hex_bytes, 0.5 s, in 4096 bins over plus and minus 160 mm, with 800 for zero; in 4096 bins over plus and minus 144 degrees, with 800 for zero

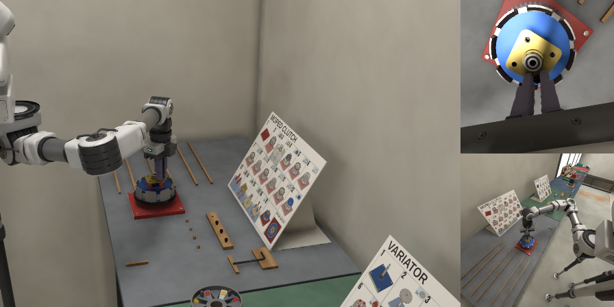R -197 789 1627, -1 100 1, 48 0 88, 10. Base. Camera 903, 1 40 92, 100 -3 0

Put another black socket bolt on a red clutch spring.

7967FF740800800800D16800800800
